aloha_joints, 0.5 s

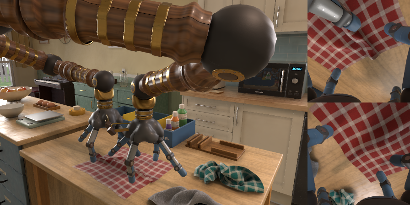R joints 69 82 -117 130 65 -75 56, 470 -296 43, 0 0 -100, 98 17 0, 139, tips 0 -80 179, 146 0 157, 0 79 179, -143 0 161. L joints 17 71 -103 112 67 -86 108, 478 -89 44, 0 0 -100, -99 -17 0, 139, tips 0 80 179, 146 0 157, 0 -79 179, -146 0 157. Torso joints 412. Base. Camera -69 -758 437, 77 60 -23, 62 -79 0
[0.296, 1.232, -1.794, 1.953, 1.168, -1.504, 1.883, 0.71, 0.000, 0.080, 0.179, 0.146, 0.000, 0.157, 0.000, -0.079, 0.179, -0.146, 0.000, 0.157, 1.212, 1.431, -2.043, 2.275, 1.142, -1.312, 0.977, 0.71, 0.000, -0.080, 0.179, 0.146, 0.000, 0.157, 0.000, 0.079, 0.179, -0.143, 0.000, 0.161, 0.412, 0.000, 0.000, 0.000]

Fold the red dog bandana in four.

[0.296, 1.224, -1.801, 1.946, 1.159, -1.498, 1.879, 0.72, 0.000, 0.080, 0.179, 0.146, 0.000, 0.157, 0.000, -0.080, 0.179, -0.146, 0.000, 0.158, 1.212, 1.424, -2.052, 2.268, 1.132, -1.309, 0.975, 0.71, 0.000, -0.079, 0.179, 0.145, 0.000, 0.158, 0.000, 0.080, 0.179, -0.147, 0.000, 0.157, 0.412, 0.000, 0.000, 0.000]
